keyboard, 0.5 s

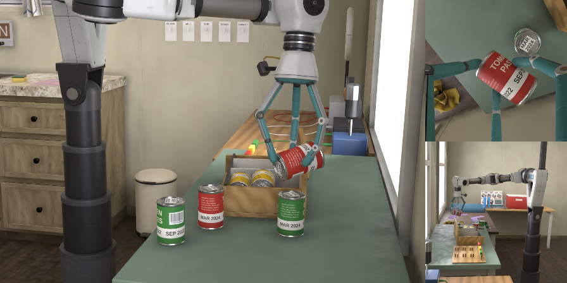R 149 265 1060, -7 99 -15, 95 11 28, 55, tips 0 -31 198, 30 18 199, -30 18 199. Base. Camera 441, 0 21 98, 100 -1 0

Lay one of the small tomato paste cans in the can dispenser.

> a7 r12 w76 i4 e19 l3 x15 middle -1 1 1
